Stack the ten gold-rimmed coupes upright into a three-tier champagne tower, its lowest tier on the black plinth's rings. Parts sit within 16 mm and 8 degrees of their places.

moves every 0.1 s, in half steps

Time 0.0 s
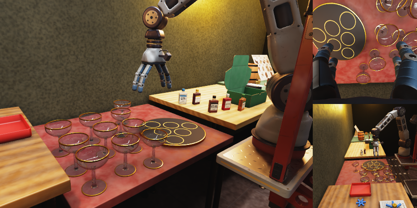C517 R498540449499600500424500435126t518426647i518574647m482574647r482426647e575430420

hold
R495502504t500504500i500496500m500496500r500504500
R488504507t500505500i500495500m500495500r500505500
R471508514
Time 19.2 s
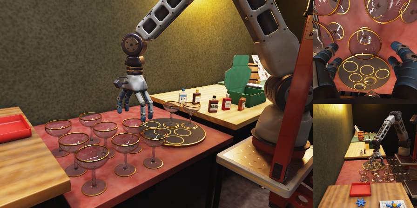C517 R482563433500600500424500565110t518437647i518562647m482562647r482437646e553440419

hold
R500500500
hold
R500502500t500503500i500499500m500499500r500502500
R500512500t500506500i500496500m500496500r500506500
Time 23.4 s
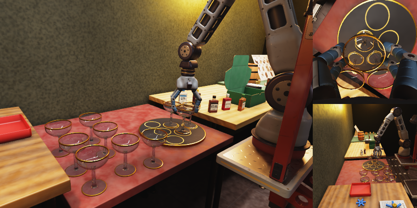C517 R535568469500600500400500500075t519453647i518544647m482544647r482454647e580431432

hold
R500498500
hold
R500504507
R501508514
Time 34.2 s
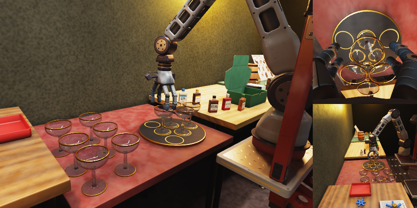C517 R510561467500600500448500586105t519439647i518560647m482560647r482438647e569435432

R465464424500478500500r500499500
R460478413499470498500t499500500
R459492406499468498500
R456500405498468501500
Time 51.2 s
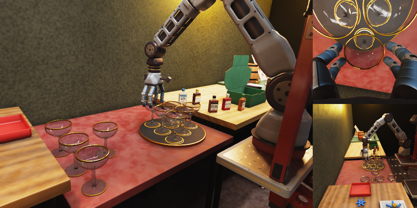C517 R499567492500600500450500413093t519444647i518554647m482554647r482445647e558445447

R481448472t500491500i500510500m500510500r500491500
R468460447t500496500r500495500
R455478426
R448494414
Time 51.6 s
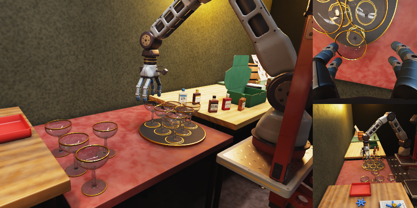C517 R493558481500600500450500413110t519437647i518563647m482563647r482437647e559442440

R444500409
R444502409
R444504409500500500500
R444504409
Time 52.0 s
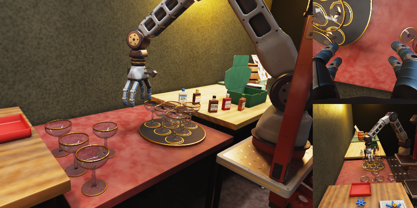C517 R481558462500600501450501413110t519437647i518563647m482563647r482437647e553443431

R444506409
R444506409
R444504409
R446504411
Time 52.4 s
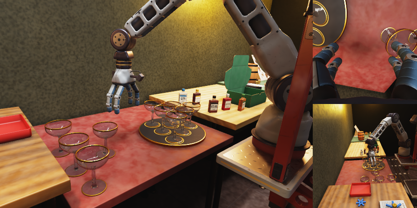C517 R469559442500600501450501414110t519437647i518563647m482563647r482437647e546446423

R448506417
R454506425
R462512439
R472514453
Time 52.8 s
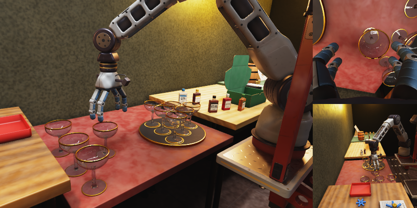C517 R459561425500600501450500413110t519437647i518563647m482563647r482437647e539450416

R484516472
R490512487
R496510495
hold
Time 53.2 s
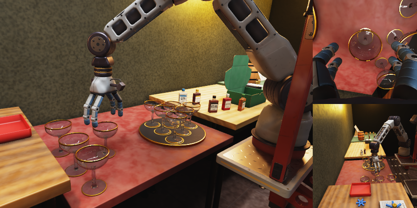C517 R457564421500600500450500413110t519437647i518563647m482563647r482437647e537452415

hold
hold
R500512500t500504500i500497500m500497500r500503500
R502524499t500508500i500494500m500494500r500506500
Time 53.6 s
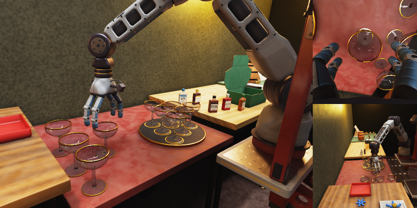C517 R457566421500600500450500413106t519439647i518562647m482562647r482438647e537452415

R502536499t500511500i500491500m500491500r500509500
R500540500t500509500i500490500m500489500r500511500
R500536500i500489500m500489500r500511500
R500524500t500504500i500489500m500488500r500511500
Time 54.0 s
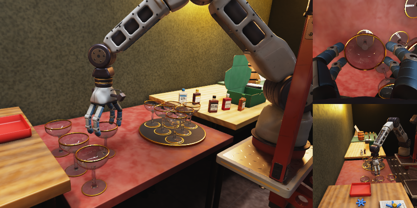C517 R457573421500600500450500413084t519450647i518550647m482549647r482451647e533455415

Rt500504500i500489500m500489500r500511500
R500504500t500506500i500501500m500495500r500499500
Rt500507500i500502500m500501500r500499500
Rt500498500i500494500m500495500r500506500
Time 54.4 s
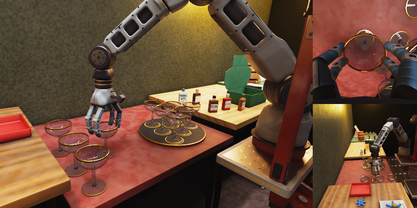C517 R457574421500600500450500413079t519454647i518549647m482547647r482452647e533456415

Rt500503500i500485499m500485499r500515499
Rt500509499i500477498m500476497r500522498
Rt500512499m500477497r500523498
Rm500479497
Rr500524498
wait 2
R501490502
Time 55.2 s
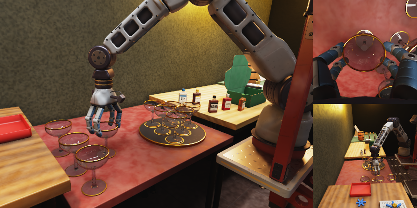C517 R457574421500600500450500413076t519453647i518545647m482543646r482453647e533456415

R503478500
R505456504
R512438509
R523420520
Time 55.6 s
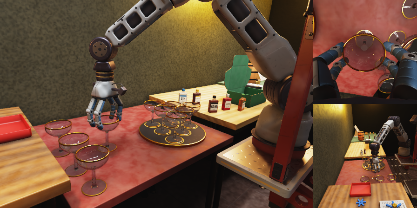C517 R458565422500600500450500413076t519453647i518545647m482543646r482453647e537452415

R537414532
R552416543
R563424550
R572436559
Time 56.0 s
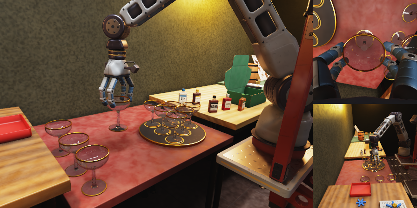C517 R469548431499600500450500413076t519453647i518545647m482543646r482453647e551441418

R577446562
R578454564
R579460566
R583466568
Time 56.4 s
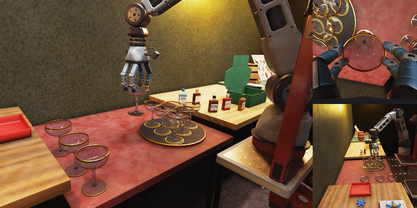C517 R485538445499600500450500413076t519453647i518545647m482543646r482453647e567433421

R584470569
R584474569
R584478569
R584480569
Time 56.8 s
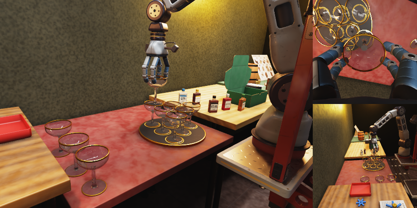C517 R504532460499600500450500413076t519453647i518545647m482543646r482453647e580429422

R584484569
R584488569
R584494569
R579504566
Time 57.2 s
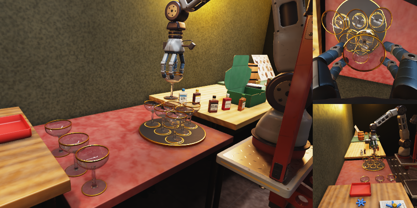C517 R522530475499600500450500413076t519453647i518545647m482543646r482453647e590427423

R573516558
R555528544
R537534530
R518530517
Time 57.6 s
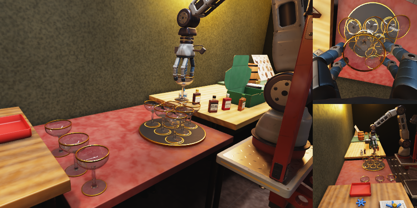C517 R534535485500600500450500413076t519453647i518545647m482543646r482453647e592427426

R508522507
hold
R500502500
hold
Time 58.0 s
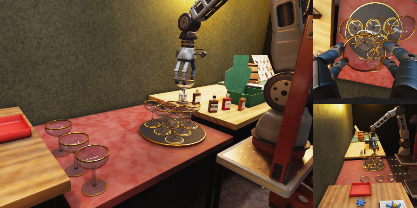C517 R535538486500600500450500413076t519453647i518545647m482543646r482453647e591427427

hold
R499502498
R499506498
R500510500
R498512501
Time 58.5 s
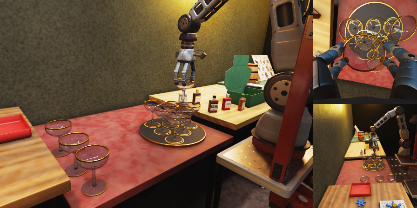C517 R535540486500600501450500413076t519453647i518545647m482543646r482453647e590427427

R500510500
R500508500
R500506500
R500506500
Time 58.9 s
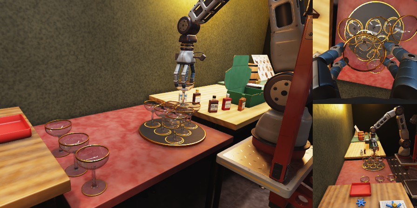C517 R535541486500600501450501413076t519453647i518545647m482543646r482453647e590428428

R500498500
R500498500
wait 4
Rt499510499i501483498m501482498r501520498
R500500500t500504500i500493500m500493500r500508500
Rt500499500i500501500m500501500r500500501
Rr500499500
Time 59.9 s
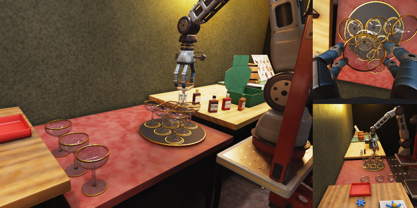C517 R535541486500600500450500413079t519451647i518546647m482545647r482451647e590428428

Rt500499500
R500498500i500501500m500501500r500499500
R500492500t500498500i500502500m500502500r500498500
R500480500t500494500i500507500m500507500r500494500
R499460498t500492500i500510500m500511500r500492500
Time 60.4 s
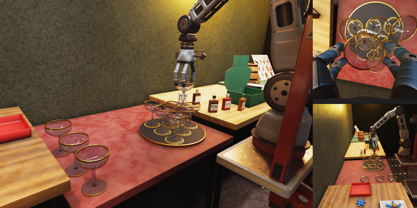C517 R535539486500600501450501413084t519449647i518549647m482548647r482449647e590427427

R492444493t499490500i500511500m500513500r500490500
R476444478t499490500i500511500m500512500r500490500
R458454461t500494500r500494500
R441476444497498500500
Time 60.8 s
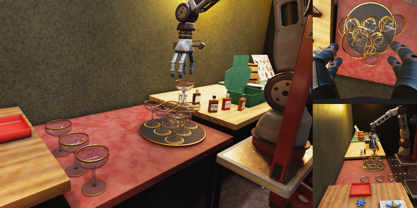C517 R530528481500600501450501413109t518437647i518562647m482562647r482437647e593426423

R428500434497496500500m500501500
R422518429500496500500
R423522428500496500500
R423524428498496501500
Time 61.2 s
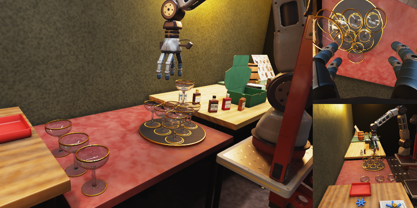C517 R514530466501600500452501412111t519437647i518563647m482563647r482437647e586427422

R424524429498496501500
R424524429498496501500
R423524428498496501500
R423522428501496502500
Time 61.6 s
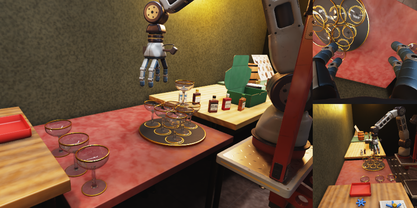C517 R498535450501600500455500411111t519437647i518563647m482563647r482437647e576430421

R423524428501496502500
R423524428498494501500
R424524429
R424524429498496501500
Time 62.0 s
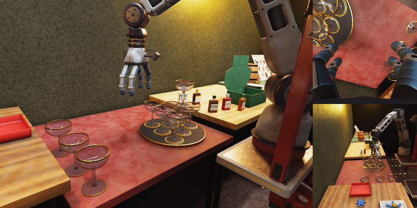C517 R481540435501600500458500409111t519437647i518563647m482563647r482437647e563435418

R423524428500496500500
R423524428500494500500
R423524428
R422524429500496503500
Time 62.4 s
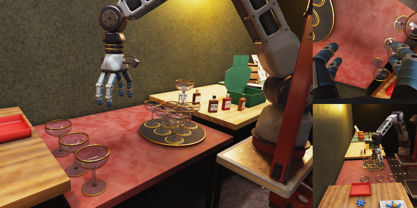C517 R465545419501600500461501408111t519437647i518563647m482563647r482437647e549442413

R423524428498496501500
R424524429498496501500
R426528431498496501500
R433536438500496503500
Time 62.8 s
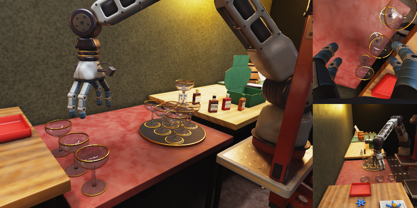C517 R448551404501600500464500407111t519437647i518563647m482563647r482437647e535453406

R443544448
R461544464500498500500
R476544478
R489534488
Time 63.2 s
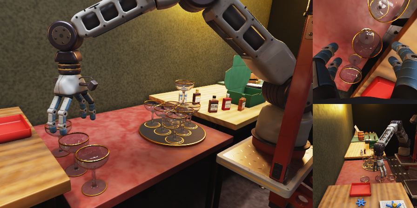C517 R439560395501600500465500406111t519437647i518563647m482563647r482437647e526463402

R496524495
R500512500
hold
hold
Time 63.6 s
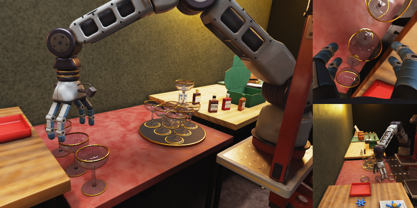C517 R439563394500600500465500406111t519437647i518563647m482563647r482437647e525465402

R502510499t500502500i500499500m500499500
R502524499t500506500i500496500m500495500r500504500
R502538499t500509500i500492500m500492500r500507500
R500542500t500510500i500490500m500490500r500510500
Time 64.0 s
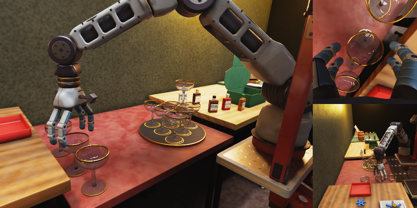C517 R439569394500600500465500406098t519444647i518558647m482557647r482442647e524466402

R500536500t500508500i500489500m500489500r500511500
R500524500t500505500i500489500m500489500r500511500
R500510500t500504500i500489500m500488500r500511500
Rt500505500i500496500m500495500r500510500
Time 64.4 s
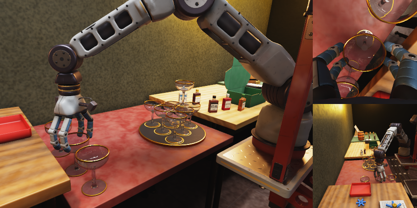C517 R439573394500600500465500406079t519451647i518546647m482546647r482453647e522468401

Rt500507500i500501500m500502500r500499500
Rt500499500i500495500m500494500r500505500
Rt500503500i500484499m500483499r500513499
Rt500509500i500475497m500475497r500521498
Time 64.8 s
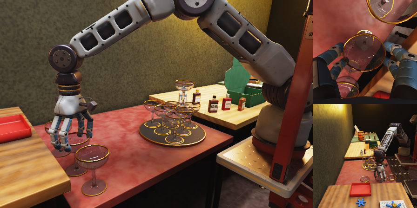C517 R439573394500600500465500406077t519451647i518544647m482544647r482453647e522468401

Rt500512500i500478497r500523497
Ri500481497m500481497
Rm500481498
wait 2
R501492502
R502480503
